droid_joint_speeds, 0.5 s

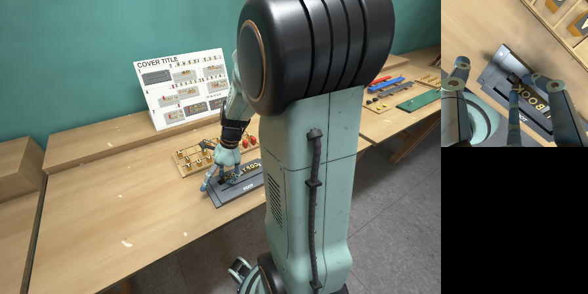R joints 38 5 126 20 50 51, 269 -172 40, -1 20 -98, -22 -96 -19, 72, tips 0 -87 145, 21 11 146, -19 9 148. Torso joints 204. Base. Camera 27 146 577, 45 -57 -69, -78 -62 0

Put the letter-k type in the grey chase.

[0.02, -0.05, -0.03, -0.02, 0.08, 0.02, 0.47, 0.000, 0.000, 0.000, 0.005, 0.005, 0.000, -0.009, 0.004, -0.003, 0.000, 0.000, 0.000, 0.000]
